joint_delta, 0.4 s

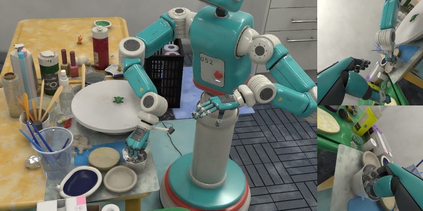R joints 94 16 -102 79 40 -60 83, 487 -12 30, 8 3 -100, 100 -1 8, 0, tips 10 27 81, 11 36 81, 4 29 43, -7 27 38, -14 27 34. L joints 30 63 -7 135 70 -49 1, 372 127 170, 41 -29 -86, -59 63 -49, 63, tips 10 8 81, 14 -69 82, 2 -69 83, -8 -70 80, -18 -67 68. Torso joints 112. Camera 1139 474 793, -68 -45 -58, -57 82 4

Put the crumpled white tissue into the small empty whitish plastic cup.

R528512517530527471485513t500489502i499511502m500500505r500500504l500499504 Lt500500500i500500500m500500500r500500500l500499499
